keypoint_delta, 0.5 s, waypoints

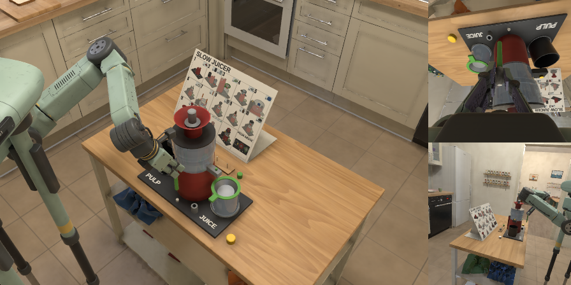R -124 872 790, 37 87 33, -65 -2 76, 15. Base. Camera 1100, 0 70 72, 100 1 0

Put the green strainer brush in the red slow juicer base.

R557570491490500515491501503 B500500500
